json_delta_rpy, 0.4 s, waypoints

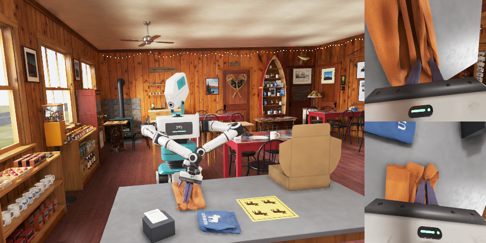R 596 -30 27, 13 -28 -95, -4 -96 28, 5. L 367 -17 29, 5 -50 -86, -4 -87 50, 28. Base. Camera 1903 -193 672, -98 12 -13, 13 99 -4

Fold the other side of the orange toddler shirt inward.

{"right": {"position": {"x": 0.2, "y": -0.1, "z": -0.1}, "rotation": {"roll": -0.1, "pitch": -0.1, "yaw": 0.0}, "grip": 0.25}, "left": {"position": {"x": 0.0, "y": 0.1, "z": -0.2}}}
